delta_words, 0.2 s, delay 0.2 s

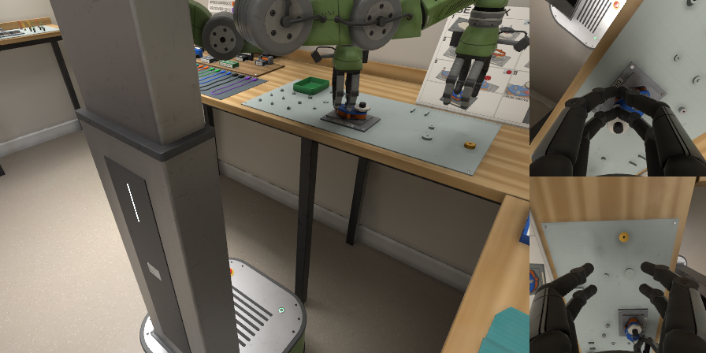R 449 279 744, 0 100 0, -65 1 -76, 66, tips 18 -41 147, 18 41 147, -18 41 147, -18 -41 147. L 202 332 849, 2 100 0, 3 0 100, 0, tips 18 6 146, 18 -7 146, -18 -6 144, -18 6 144. Base. Camera 1246, -1 55 83, 100 2 0

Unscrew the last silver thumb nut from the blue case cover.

R right 1 down 1 tipaway 0 open 1t500500500i500501500m500501500r500499500 L right 6 down 9 near 14 ccw 57 tipleft 1t500498498i500503498m500502500r500498500 B500500500
